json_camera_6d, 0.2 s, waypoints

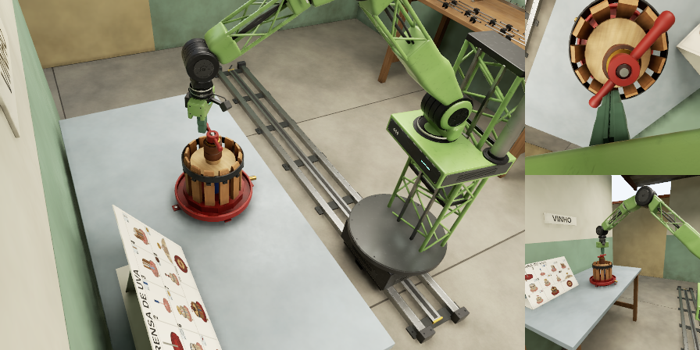R -182 -128 1209, -8 71 70, -19 68 -71, 0. Base. Camera 1819, 7 -71 -70
{"arm": {"position": [-0.182, -0.128, 1.209], "rotation": [0.979, 0.188, -0.082, -0.189, 0.675, -0.713], "gripper": 0.000}, "base": [0.000, 0.000, 0.000]}

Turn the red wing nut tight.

{"arm": {"position": [-0.178, -0.130, 1.211], "rotation": [0.979, 0.185, -0.087, -0.191, 0.678, -0.710], "gripper": 0.000}, "base": [0.000, 0.000, 0.000]}
